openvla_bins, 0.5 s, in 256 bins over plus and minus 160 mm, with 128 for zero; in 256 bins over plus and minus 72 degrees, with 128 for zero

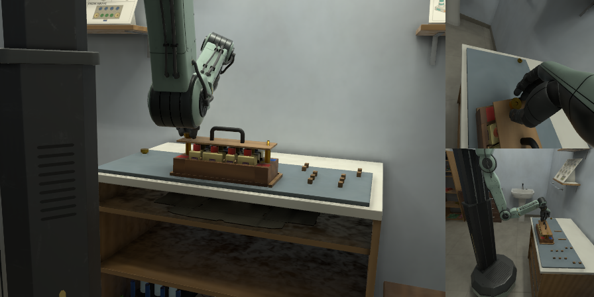R -97 -50 1267, -2 98 19, -50 -18 85, 32, tips 20 31 149, 31 82 150, 8 82 150, -13 48 80. Base. Camera 327, 3 -98 -19

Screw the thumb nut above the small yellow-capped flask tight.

128 128 128 129 88 120 70 128 127 128 128 128 128 128 128 128 128 128 128 128 128 128
